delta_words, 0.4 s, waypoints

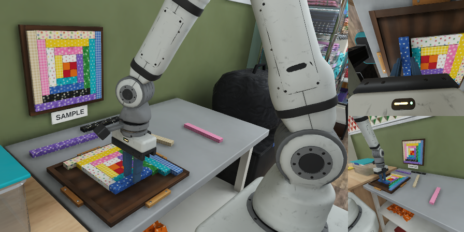R -70 393 559, 0 100 0, -77 0 64, 24. Base. Camera 434, 4 37 93, 100 -9 0

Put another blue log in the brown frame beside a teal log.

R down 8 away 10 close 6 B500500500
